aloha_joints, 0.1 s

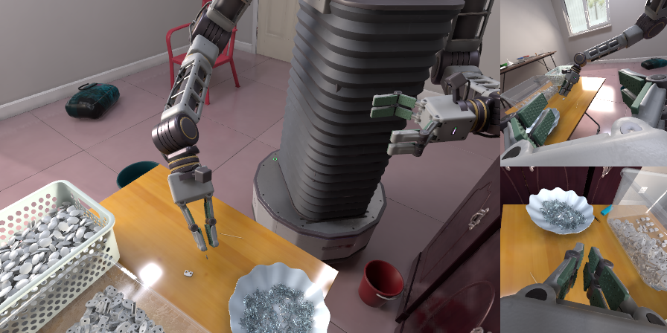R joints -23 31 16 95 68 -40 -46, 500 -497 633, 72 21 -66, 28 -96 0, 12. L joints 7 6 -28 99 85 -76 109, 412 -132 833, -21 -96 -17, -98 20 6, 112. Torso joints 292. Camera 836 -472 1119, -74 13 -65, 15 99 3
[0.118, 0.112, -0.489, 1.736, 1.489, -1.325, 1.898, 1.00, -0.398, 0.546, 0.287, 1.654, 1.184, -0.695, -0.796, 0.10, 0.292]

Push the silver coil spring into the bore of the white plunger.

[0.118, 0.112, -0.489, 1.736, 1.488, -1.325, 1.898, 1.00, -0.392, 0.534, 0.276, 1.619, 1.199, -0.673, -0.830, 0.10, 0.292]
